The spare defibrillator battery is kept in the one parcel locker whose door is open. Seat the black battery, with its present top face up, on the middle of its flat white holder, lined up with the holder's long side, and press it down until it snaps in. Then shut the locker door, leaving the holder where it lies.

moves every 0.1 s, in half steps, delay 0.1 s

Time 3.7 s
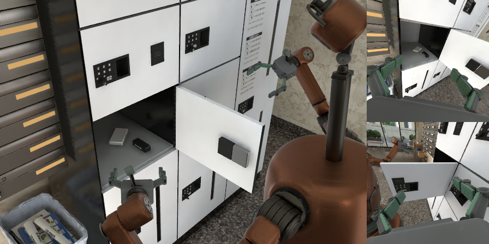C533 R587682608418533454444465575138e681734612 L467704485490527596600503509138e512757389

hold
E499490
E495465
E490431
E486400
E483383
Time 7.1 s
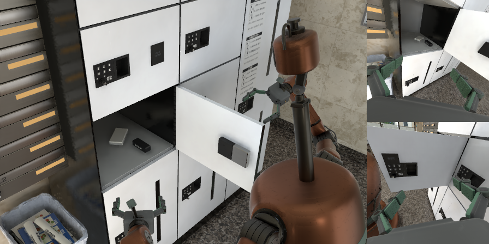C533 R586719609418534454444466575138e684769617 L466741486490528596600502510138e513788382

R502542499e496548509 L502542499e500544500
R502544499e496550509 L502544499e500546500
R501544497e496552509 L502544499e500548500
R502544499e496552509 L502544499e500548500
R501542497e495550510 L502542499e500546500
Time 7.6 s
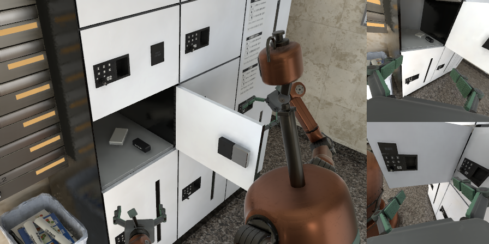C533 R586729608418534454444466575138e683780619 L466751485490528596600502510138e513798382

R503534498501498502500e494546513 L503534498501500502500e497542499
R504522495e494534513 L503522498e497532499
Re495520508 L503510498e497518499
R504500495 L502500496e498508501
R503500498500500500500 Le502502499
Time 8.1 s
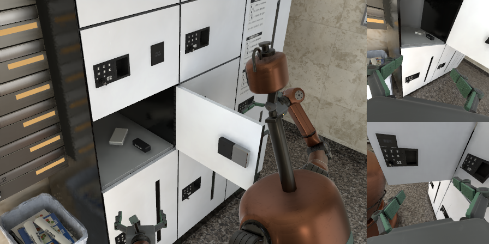C533 R587734608418533454443465575138e682787621 L467755485490527596599503510138e513804382

L500502500
hold
R500500500
L499502503500500500495
L497508523501498502500
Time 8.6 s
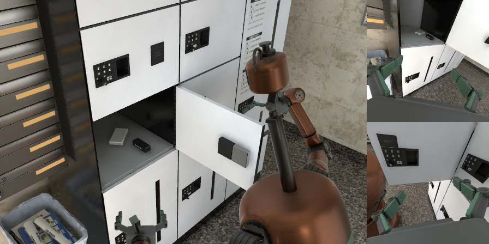C533 R587734608418533454443465575138e682787621 L467756485490527596599503510137e513804382

L496514551503496501491
L492522584503492501500
L491528608500490500492
L486530620500490500500
L482528625499492498492
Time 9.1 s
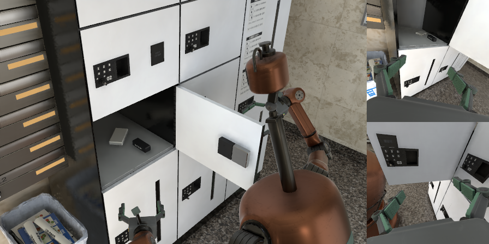C533 R587734608418533454444465575138e682787621 L465761504485527595599503515122e506803386

L478524626499492498500
L476518627498492497493
L479512627497490495500
L481504628494490494493
L485496626495488496500e410416582
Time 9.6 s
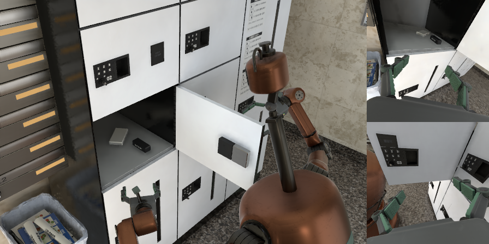C533 R587734608418533454444465575138e682787621 L460765533480530593598500521108e487788397

L489490621495486496493e416428597
L493488616495484496500e425454615
L496482614493484497500e433478636
L501478618493482497495e441494654
L506476622495480499500
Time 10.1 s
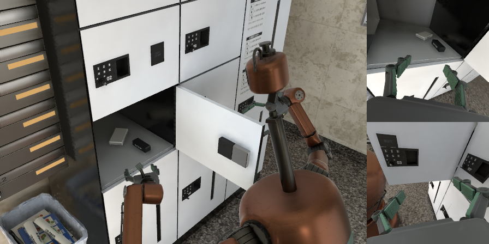C533 R586734608418534454443465575138e682787621 L458762561470535589595498532098e470779425

L511474627496476498493
L515472629496474498500
L516474628496474498493
L518476627496474500500
L513486616497476502493
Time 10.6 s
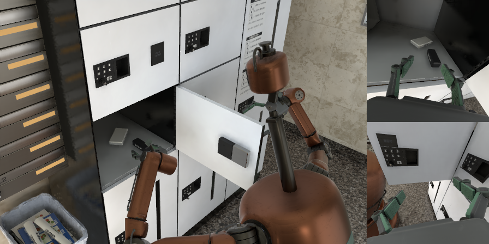C533 R587734608418534454443465575138e682787621 L461757590455538580587499550086e465775465

L508496595498480501500
L502504566498486501500
L499504533
hold
hold
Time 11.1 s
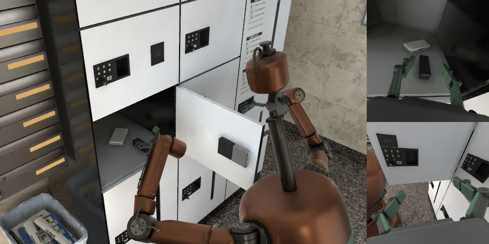C533 R587734608418533454443465575138e682787621 L462757604446539575581500558080e469773483

hold
hold
L490512511503490501494
L476526522504482502488
L467540531504476502500
L464542533504476502487e513502537
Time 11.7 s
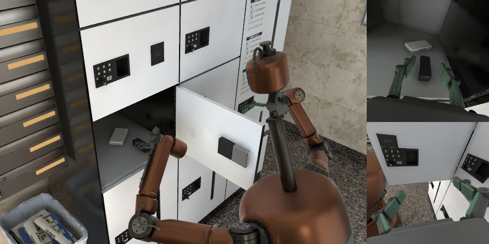C533 R587734608418533454444465575138e682787621 L458761607440537571576500565068e471775487

L468538529503480501500e506486525
L474532523501488502500e499476514
L484520512501494502500e498482504
hold
hold
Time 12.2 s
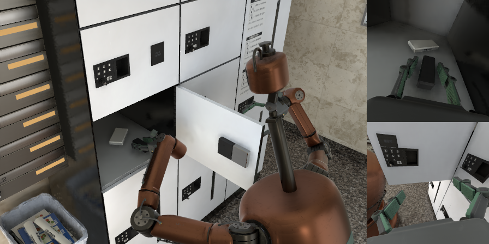C533 R587734608418533454443465575138e682787621 L453768612433536565569500572062e471772490

L500498500500500500460
L500498500499500498460
L500500500499500498460
L502498499500500500460
L501500497500500500460
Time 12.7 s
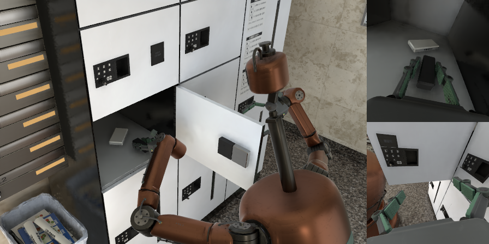C533 R587734608418533454443465575138e682787621 L453768612433536565569500572041e471772490

L499500498500500500460
hold
hold
hold
hold
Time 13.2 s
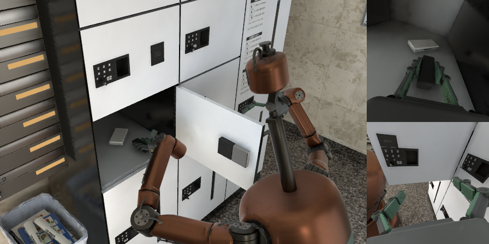C533 R587734608418533454443465575138e682787621 L453768612433536565569500572039e471772490

L494486501498506497500
L489472504494512494500
L478462511490520492500
L475462517489528490500
L471466525488532488500
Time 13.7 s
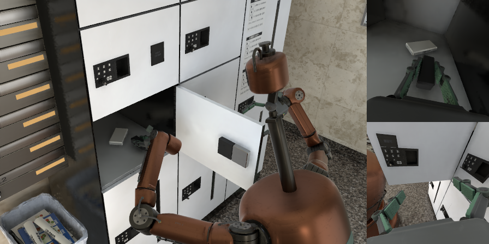C533 R587734608418533454444465575138e682787621 L450763614442543569577500564039e470767489

L471472534488536488500
L475474541492538491500
L477478544496540493500
L476486538503540498500
L473490528511538503500
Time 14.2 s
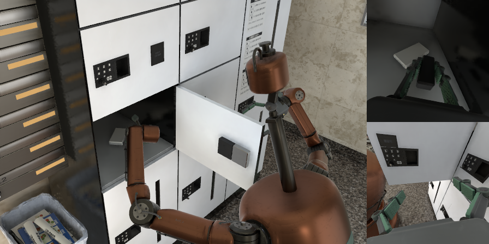C533 R587734608418533454444465575138e682787621 L444758623468551580592497539039e471763492

L469498511519536508500
L464502498520534509500
L463506489519530508500
L464506487516526507500
L470506490511522507500
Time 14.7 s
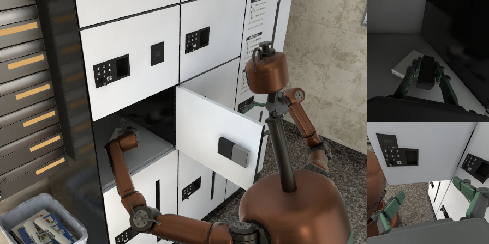C533 R587734608418533454443465575138e682787621 L436759623489539591599499513039e471771490

L475506497509516507500
L486504499504510502500
hold
hold
hold
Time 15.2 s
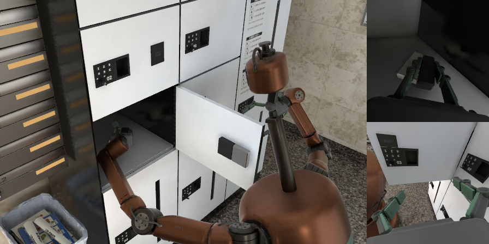C533 R587734608418533454443465575138e682787621 L432760623495536593600500505039e472773491

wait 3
L501496497
hold
L501496497
hold
hold
L487498513501504502500
L474500527501508502500
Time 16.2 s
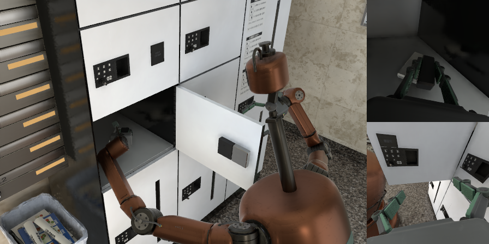C533 R587734608418533454443465575138e682787621 L432760623495536593600501505039e472773492

L468502536500510500500
L470500535500510500500
L473498528500508500500
L475498524501506502500
L478502522501504502500
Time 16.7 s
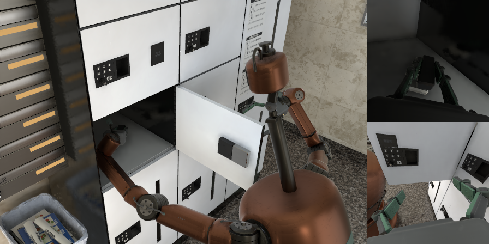C533 R587734608418533454443465575138e682787621 L425760630503536593600500496039e478761506

L485504518500504500500
hold
L499500503498500501500
hold
hold
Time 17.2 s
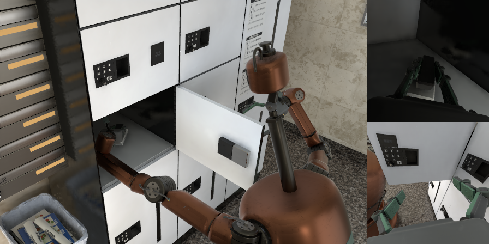C533 R587734608418533454443465575138e682787621 L423761633505536593600501494039e482752513

hold
hold
hold
L500502500
L500506500
L502510499
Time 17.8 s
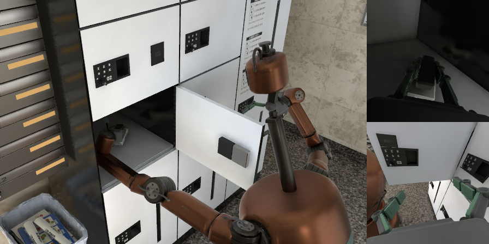C533 R587734608418533454443465575138e682787621 L423762633505536593600501494039e483752513

L501514497
L501516497
L499520498
L500524500
L500526500
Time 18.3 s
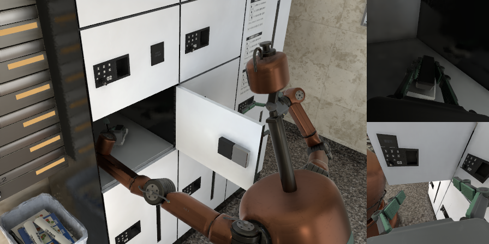C533 R587734608418533454444465575138e682787621 L423762633505535594600501494039e482754512

hold
L500524500
L500514500
L499504498
L501494497
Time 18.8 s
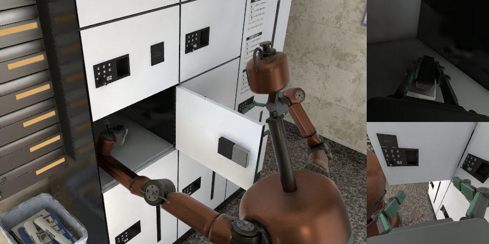C533 R587734608418533454443465575138e682787621 L423763633505534594600500495039e482754512

L502486496
L505480492
L510480489
L510486489
hold
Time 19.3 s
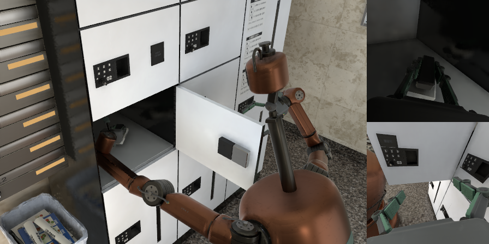C533 R587734608418533454443465575138e682787621 L424760632505536593600501495039e480757509

hold
hold
hold
hold
L496504505
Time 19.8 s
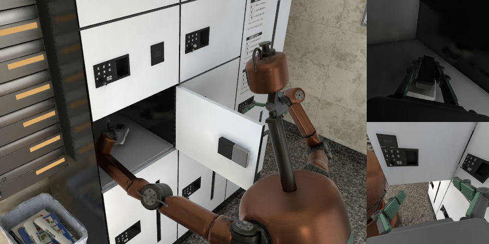C533 R587734608418533454443465575138e682787621 L424760631505536593600501494039e480757509

L491508508
L492512510
L496510505500500500531
L498506501
hold
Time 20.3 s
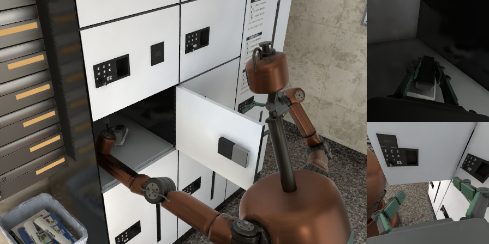C533 R587734608418533454443465575138e682787621 L423762633506535593600501494045e483752513

hold
hold
hold
L499496498
L499484498507500500500
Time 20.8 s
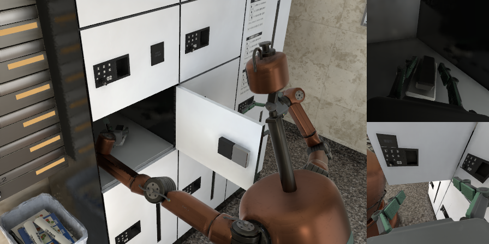C533 R587734608418533454443465575138e682787621 L423763633505536593600501494070e483752513

L501468497513500499500
L501458497520500498500
L499454498522500498500
L499452498522500498500
L503452498521498499500
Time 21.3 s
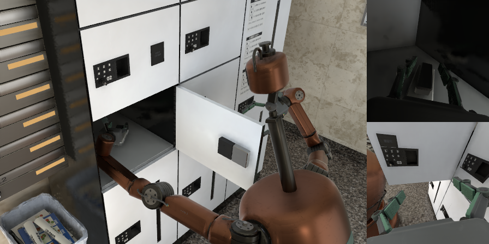C533 R587734608418533454443465575138e682787621 L423754633506523597600501494070e481758510

L525458494515498502500
L554462489509498507500
L584466473501500509500
L605466458495502510500e468560424
L607468438489502509500e466538416
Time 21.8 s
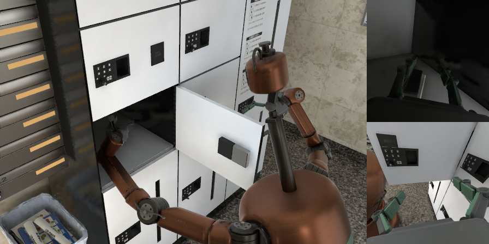C533 R587734608418533453443465575138e682787621 L436745629503518598600506496070e475772498

R499500498500500500486 L600470421487502510500
R492506495501500497500 L579472403486504508500
R484512493501500495473 L560474389485504507500
R475520489503500489500 L537476380486506504500
R467524485502500487473 L520476374488506503500
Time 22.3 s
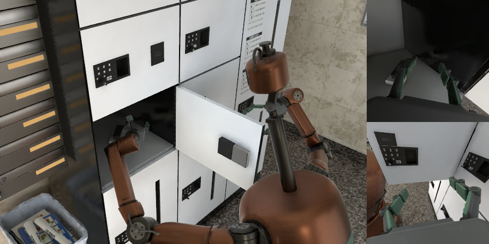C533 R584736607419536453442466574114e682786622 L453739607502528596599511495070e467774476

R460528480502500485500 L502478371489506502500
R456528477502500485477 L490480371491506501500
R455528476502498485500 L481480371491506501500e491494412
R454530474502498485478 L477482372493506500500e496494416
R453530472502500485500 L470482373493504500500e499492417
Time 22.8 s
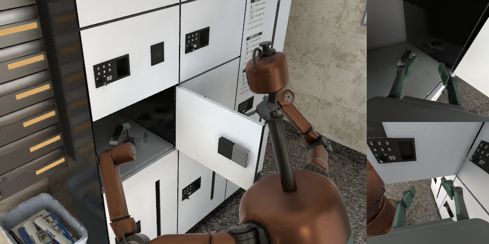C533 R574743602425547453437473573076e680778625 L451735578505534594599512490070e464772455

R455532471504500484478 L465482372492504498500
R458534469505502481500 L463482373495506499500
R461536470505502481477 L461484374495506499500
R465536470505502481500 L461484374495506499500
R471534471505502481479 L463480373495504499500
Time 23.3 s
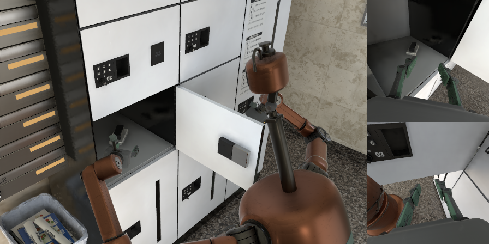C533 R564751595433559455434480573040e677767628 L443732550508538592599511487070e465770436

R474534469506504480500 L465482372495504499500e513486436
R476534468506504480475 L467482371493504500500
R475532466506504482500 L469484371493504500500
R474528464507504484479 L472482372496504500500
R474520464504504488500 L472484372496504500500
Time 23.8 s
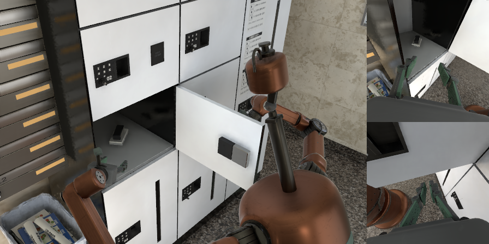C533 R558759588441571460434487574005e670757631 L436729521511542590598509484070e469767421

R476514468504502491500 L472486377496504500500
R480508475 L475488396
R483502480 L479490419497502499500
R490500487 L487494452
L494496478
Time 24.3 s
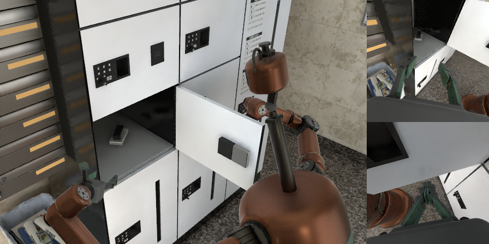C533 R554761582444574462434488574000e661756634 L431727500513544589598509482070e472763412

L499498494
hold
hold
R486498485
R473500470
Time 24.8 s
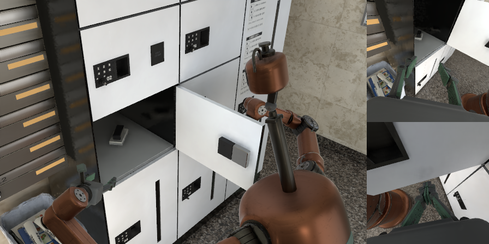C533 R553761581444573462434488574000e660756634 L431727499513545589598509482070e472763412

R461500458
R459500455500502500500
R451498446502504499500
R438498432502504499500
R419498423503506501500
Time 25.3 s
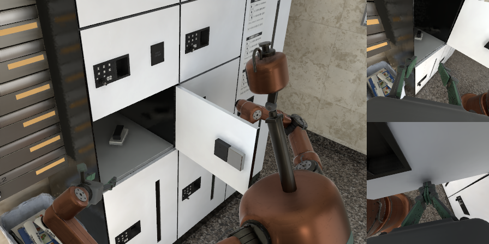C533 R542761570444574463435488575000e642755636 L431727499513545589598509482070e472763412

R406498421501508502500
R394498428502510503500
R386500435502512503500
R380500448503514505500
R376498460502514508500
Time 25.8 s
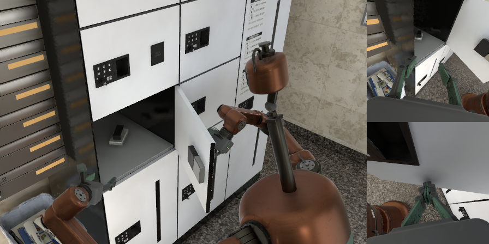C533 R518761554441574469441486580000e611750632 L431727499513545589598509482070e472763412

R372498474503516510500
R371498484504518511500
R369500495507518512500
R371500507507520512500
R382500517507520512500
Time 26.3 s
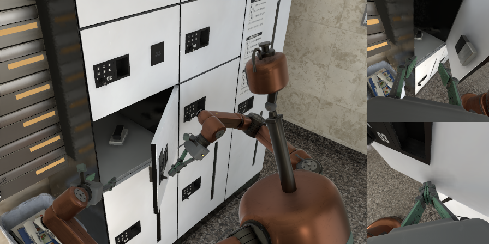C533 R488761550432571480453479586000e589746621 L431727499513545589598509482070e472763412

R396498525507518512500
R410498529507516512500
R422498533508516509500
R430500535508516509500
R437498535507514508500
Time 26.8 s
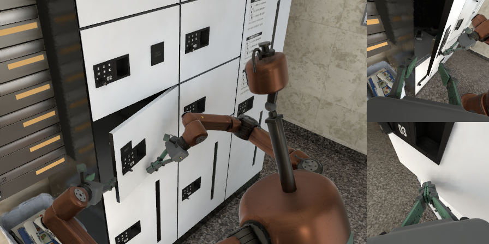C533 R467761556426567493466471589000e579744614 L431727499513545589598509482070e472763412

R448500534507512508500
R456500531504512507500
R463498527504510507500
R466498525506510506500
R478498518
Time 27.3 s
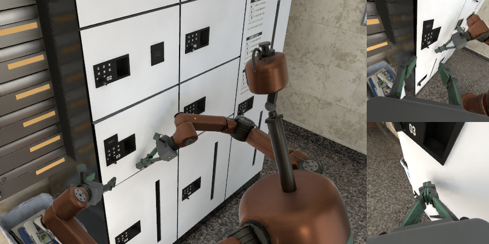C533 R457761563423563503475466591000e575743610 L431727499513545589598509482070e472763412

hold
R499500503
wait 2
R516494488500500500515
R534490470500500500530
R557484447
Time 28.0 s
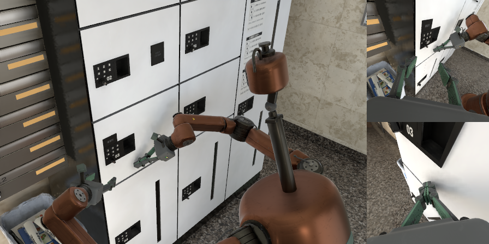C533 R457761562422563504476465590000e575742610 L431727499513545589598509482070e472763412

R570482434500500500540
R577482430500500500536
R574482430500500500540
R563486441499500498534
R548490455
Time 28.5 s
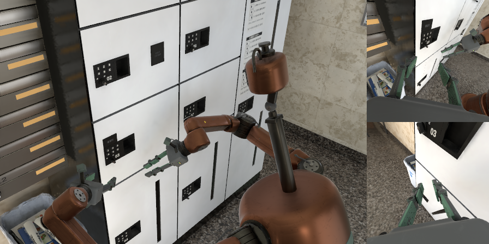C533 R472757548422562504477464590040e577737610 L431727499513544589598509482070e472763412

R528494474
hold
hold
R500500500500500500500
hold
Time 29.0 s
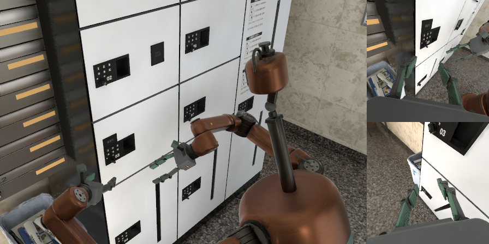C533 R477756543422563504476465591060e576736610 L431727499513545589598509482070e472763412

hold
hold
R503498501
hold
hold
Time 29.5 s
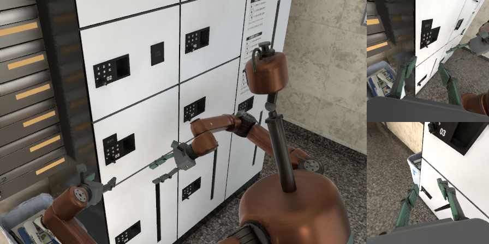C533 R477756543422563504476465591060e576736610 L431727499513545589598509482070e472763412

hold
hold
hold
hold
hold
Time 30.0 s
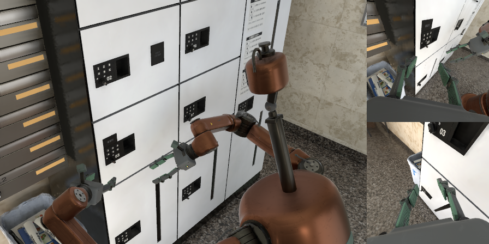C533 R477756543422563504476465591060e576736610 L431727499513545589598509482070e472763412

done
